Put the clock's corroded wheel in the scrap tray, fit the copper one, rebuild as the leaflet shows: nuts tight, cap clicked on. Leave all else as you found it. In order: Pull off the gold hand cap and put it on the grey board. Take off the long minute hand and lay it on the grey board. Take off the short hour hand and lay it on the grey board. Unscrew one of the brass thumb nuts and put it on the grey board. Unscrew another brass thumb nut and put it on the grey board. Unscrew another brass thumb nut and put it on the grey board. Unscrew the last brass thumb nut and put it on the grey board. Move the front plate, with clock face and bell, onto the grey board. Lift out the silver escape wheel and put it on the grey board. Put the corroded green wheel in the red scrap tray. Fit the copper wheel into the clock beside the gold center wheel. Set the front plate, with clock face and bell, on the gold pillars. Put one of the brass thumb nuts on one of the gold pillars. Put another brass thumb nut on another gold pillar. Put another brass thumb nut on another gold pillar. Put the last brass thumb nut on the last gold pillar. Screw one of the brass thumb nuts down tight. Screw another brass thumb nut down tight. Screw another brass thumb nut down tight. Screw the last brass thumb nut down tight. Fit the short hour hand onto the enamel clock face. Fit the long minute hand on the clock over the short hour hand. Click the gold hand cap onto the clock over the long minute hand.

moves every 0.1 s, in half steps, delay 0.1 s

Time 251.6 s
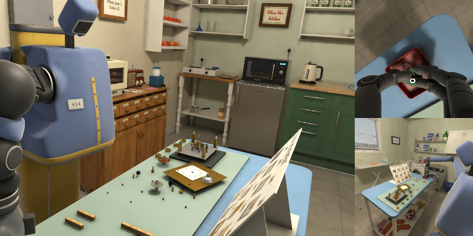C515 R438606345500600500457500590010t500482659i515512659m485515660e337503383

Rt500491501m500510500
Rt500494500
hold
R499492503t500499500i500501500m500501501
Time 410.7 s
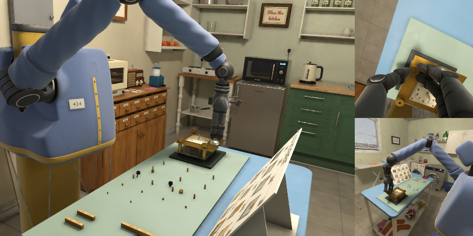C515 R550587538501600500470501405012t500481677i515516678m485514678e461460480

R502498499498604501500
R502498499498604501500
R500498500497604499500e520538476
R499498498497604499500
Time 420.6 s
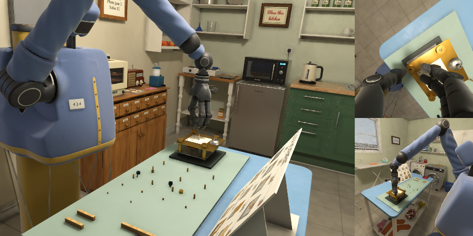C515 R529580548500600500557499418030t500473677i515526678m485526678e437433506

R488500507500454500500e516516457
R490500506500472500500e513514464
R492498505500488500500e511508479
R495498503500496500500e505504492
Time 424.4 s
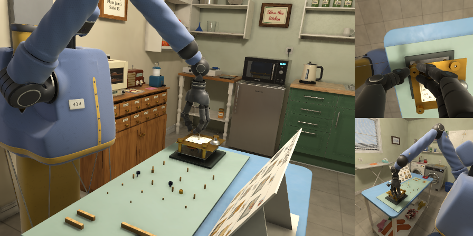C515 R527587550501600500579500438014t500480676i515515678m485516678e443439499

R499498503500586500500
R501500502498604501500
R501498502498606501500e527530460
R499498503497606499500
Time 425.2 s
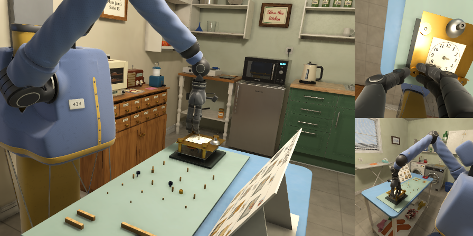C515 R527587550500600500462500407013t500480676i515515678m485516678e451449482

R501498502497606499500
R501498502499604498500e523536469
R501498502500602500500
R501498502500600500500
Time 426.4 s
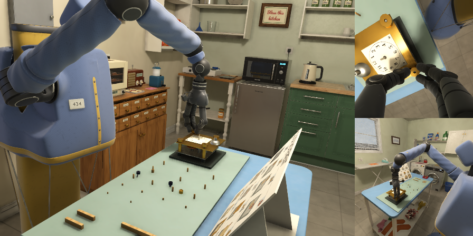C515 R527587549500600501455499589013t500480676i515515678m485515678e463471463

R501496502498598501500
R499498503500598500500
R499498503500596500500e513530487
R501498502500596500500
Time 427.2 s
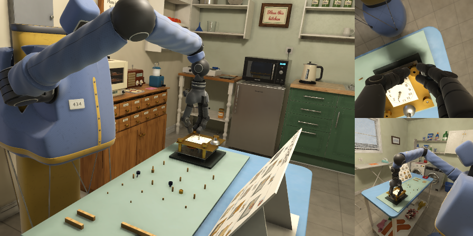C515 R527587549500600500589500546014t500479676i515515678m485515678e470486457

R499494503500522500500t500497500i500504500m500504500e494486506
R499492503499476498500t500496500i500504500m500505500e482458513
R498494501500442500500t500496500i500507500m500506500e481456514
R498494501500422500500t500499500m500505500
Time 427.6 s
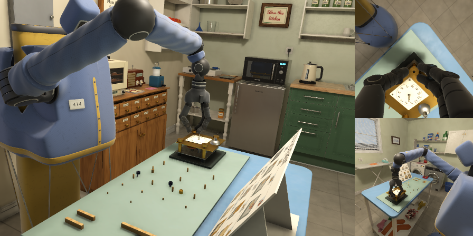C515 R527587549500600500594500534020t500476676i515518678m485519678e468481459

R500498500500412500500
R502498499500404500500e488474510
R500498500501402502500
R499496503501400502500e485470514
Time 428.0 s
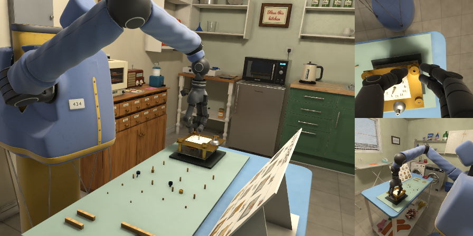C515 R527586549500600500555500584027t500475676i515524678m485523678e465474462

R501498502500400500500
R499498503500402500500e484468520
R501498502500404500500
R502498503500410500500
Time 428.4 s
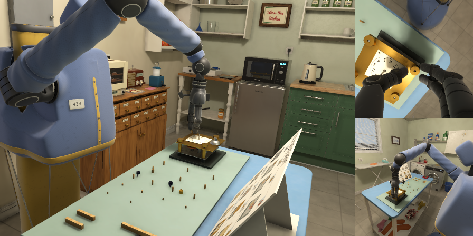C515 R527586549500600500483500599027t500475676i515524678m485524678e461467466

R500498504502414499500e495490508
R499498503503412501500
R500498500500406500500
R499498503500402500500e485468528
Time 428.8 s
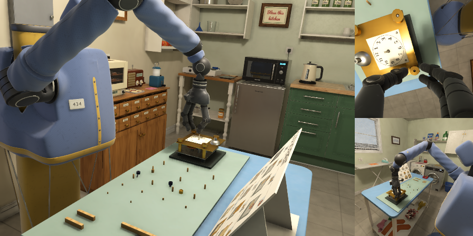C515 R528586549499600501425499566027t500475676i515524678m485524678e459463469

R499498506500400500500
R499496506500402500500
R499498503500400500500e483470530
R498498501503396501500
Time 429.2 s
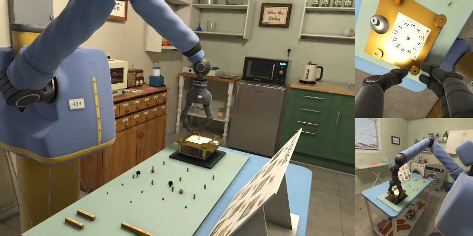C515 R528586550499600499401499489027t500475676i515524678m485524678e455454478

R497498502503396501500e478468533
R497498502502398499500
R498498504502396499500
R499498503500396500500e482472539
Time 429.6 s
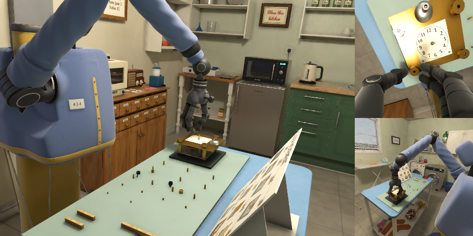C515 R527586550499600500430499429027t500475676i515524678m485524678e451448483

R498498501500396500500
R497498502502396499500e479472542
R497498502503396501500
R498498501500396500500
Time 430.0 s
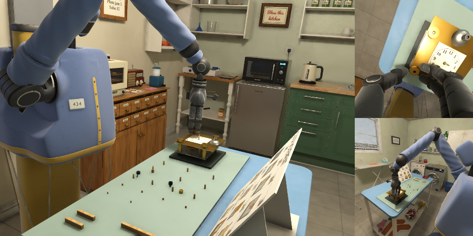C515 R527586550500600499501499400027t500475676i515524678m485524678e446442493

R498498501500396500500
R497500499503398501500i500499500m500499500e481480545
R497500499503402501500t500504500i500495500m500496500e488488529
R497502499502410499500e500500504
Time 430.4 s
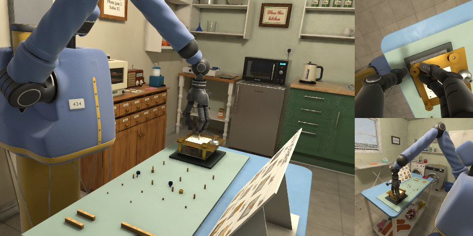C515 R527586550500600500577500436026t500475676i515524678m485523678e441436504

R500504500500424500500i500495500m500496500
R500502500500456500500t500504500i500495500m500496500
R498498504500486500500t500499500i500495500m500496500
Ri500495500m500496500
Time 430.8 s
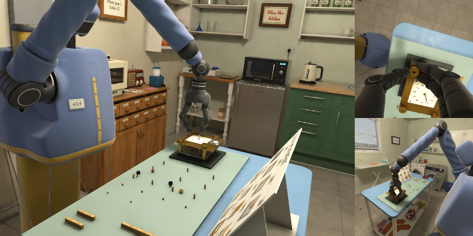C515 R527587550500600500597500476017t500478676i515518678m485518678e440436506

Rt500500501i500499500m500499500
R498498501500510500500t500504499i500498499m500498499
R498498501500548500500t500507498i500496498m500496498
R499498503500586500500t500508497i500494498m500495498
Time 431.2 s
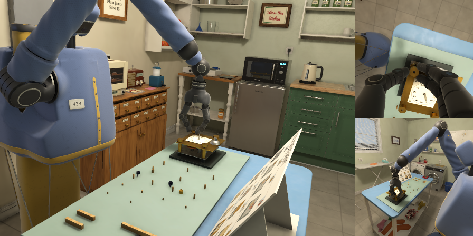C515 R527587550500600500595500470016t500479677i515516678m485517678e441436503

R499498503499602498500m500495498
R499498503497604499500i500495498
R499498503498604501500
R501498502498606501500t500506498
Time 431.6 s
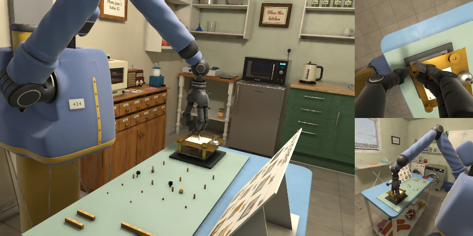C515 R527587550500600500557500418013t500480676i515515678m485516677e445440495

R501498502497606499500m500495499e523530462
R499498503499604498500
R501498502499604498500
R500498500498604501500e525532465
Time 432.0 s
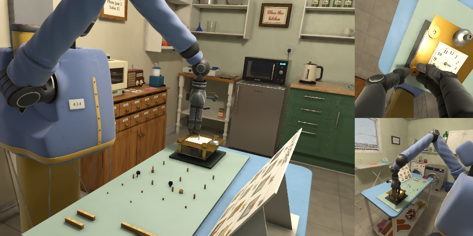C515 R527587550500600500481500402013t500481676i515515678m485516678e450447485

R501498502498606501500
R501498502497606499500
R501498502499602498500
R501498502500600500500e520534471
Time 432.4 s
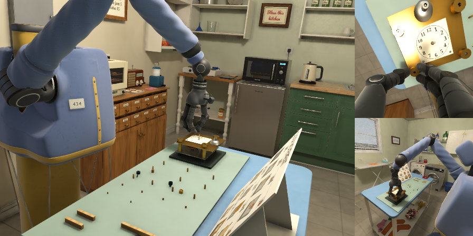C515 R528587550500600500417500444013t500481676i515515677m485516678e455454477

R501498502498600501500
R499496503497600499500
R501498502499600498500
R501498502500598500500e517536475
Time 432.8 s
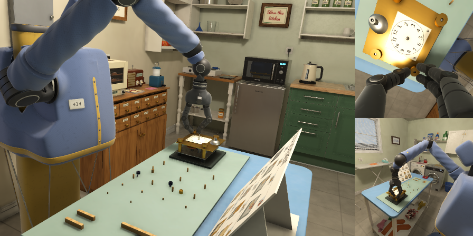C515 R528587549500600500403500526012t500481676i515515678m485516678e460464469

R499498503498598501500
R499498503498600501500m500494497
R499498503499600498500e518534479
R499498503499600498500m500495498
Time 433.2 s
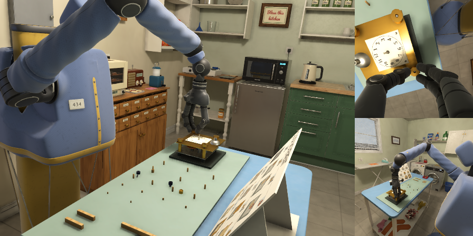C515 R527587549499600501439499579012t500481676i515515678m485516678e462469465

R499498503500600500500
R499500503500600500500e515532486
R499500503498598501500
R499498503498596501500
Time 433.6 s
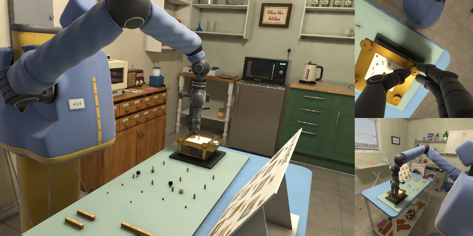C515 R527587549500600501519499598011t500481676i515515677m485515677e466477460

R499500503500596500500
R499500503499594498500t500504499i500496499m500497499e512528490
R500498504499596498500t500502500i500499500m500499500
R500498504500596500500t500499500i500501500m500501500
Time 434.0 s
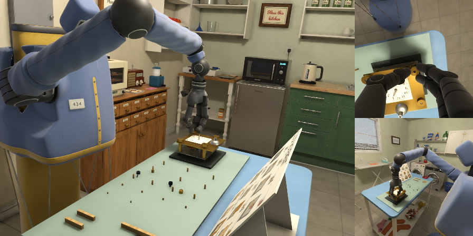C515 R527587549500600500579499561011t500481676i515515678m485515677e469484458

R501498502500566500500t500498500i500502500m500502500e504510500
R499498503498522501500t500497499i500504500m500504500e494482509
R499496503498476501500t500497499i500505500m500505500e485458517
R501494502500442500500t500497500i500505500e481456514
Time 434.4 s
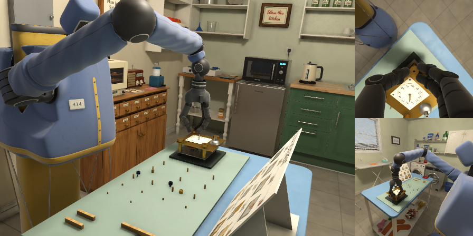C515 R527587549500600500596500528016t500478676i515516677m485517677e469484458

R498494501502424499500t500499500i500505500m500504500
R500496500500412500500t500499501m500503501e486474509
R500498500500404500500t500499501i500503501m500503501
R499498503500402500500e485470514
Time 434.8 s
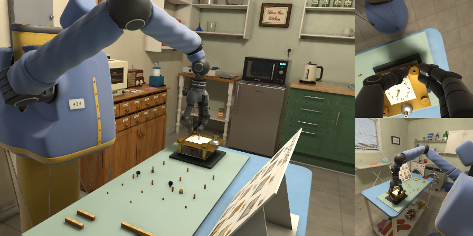C515 R527586549500600500569500572023t500476676i515522677m485521677e465476461

R501498502500402500500t500499500
R501496502500402500500i500501500m500501500e486470516
R499498503501400502500
R499498503501404502500e486470518
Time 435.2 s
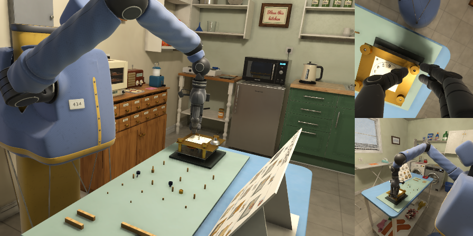C515 R527586549500600500493500600026t500475676i515524678m485523678e461467466

R501500502500408500500e491484513
R501498502502412499500
R499498503502412499500
R499496503500408500500
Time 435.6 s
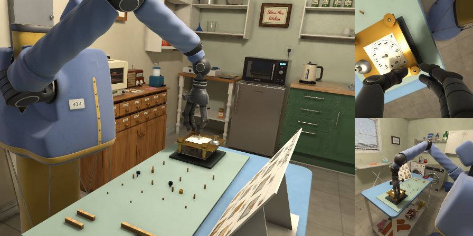C515 R528586549499600501431499572027t500475676i515524678m485524678e459463469

R499498506500402500500e486468530
R500500504500402500500
R499498503500400500500e481468531
R499498503501400502500
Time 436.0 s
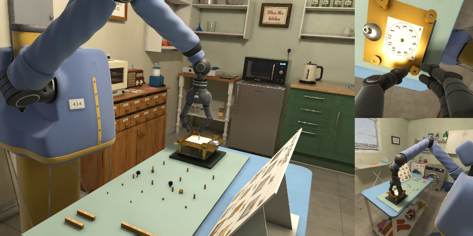C515 R528586549499600500400500507027t500475676i515524678m485524678e455455476

R498498504503398501500e481468531
R498496504502398499500
R497496502502398499500
R498498501502396499500e480472536
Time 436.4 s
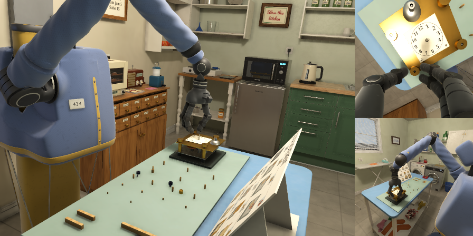C515 R528586550499600500417499444027t500475676i515524678m485524678e452450482

R498498501502396499500
R498498504500396500500
R497498502500396500500e480476543
R497498502501396502500
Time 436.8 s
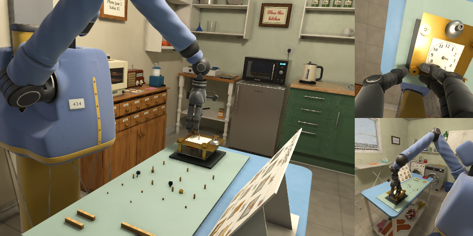C515 R528586550500600499482499402027t500475676i515524678m485524678e447443491

R498498501503396501500
R498500501502396499500e483478544
R497500499502398499500t500501500i500498500m500498500
R497500499500404500500t500504500i500495500m500495500e490488530
